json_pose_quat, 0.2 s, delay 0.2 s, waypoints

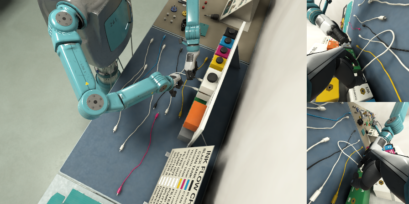R 491 -109 97, 43 -1 -90, 5 100 1, 10, tips 17 29 107, 18 65 108, 6 43 74. L 536 25 74, 51 -1 -86, 0 100 -1, 8, tips 18 -30 107, 18 -63 107, 7 -43 70. Base. Camera 550 -673 1088, -13 42 -90, 91 41 6
{"right": {"position": [0.491, -0.109, 0.097], "rotation": [0.220, 0.024, 0.975, -0.001], "gripper": 0.010, "thumb": [0.017, 0.029, 0.107], "index": [0.018, 0.065, 0.108], "middle": [0.006, 0.043, 0.074]}, "left": {"position": [0.536, 0.025, 0.074], "rotation": [0.266, 0.001, 0.964, -0.007], "gripper": 0.008, "thumb": [0.018, -0.030, 0.107], "index": [0.018, -0.063, 0.107], "middle": [0.007, -0.043, 0.070]}, "base": [0.000, 0.000, 0.000]}

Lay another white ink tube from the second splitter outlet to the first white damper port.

{"right": {"position": [0.473, -0.112, 0.103], "rotation": [0.221, 0.089, 0.971, 0.007], "index": [0.017, 0.065, 0.108]}, "left": {"position": [0.518, 0.032, 0.094], "rotation": [0.265, -0.060, 0.962, -0.012], "gripper": 0.011, "thumb": [0.018, -0.029, 0.106], "index": [0.017, -0.065, 0.108], "middle": [0.006, -0.044, 0.075]}, "base": [0.000, -0.001, 0.000]}
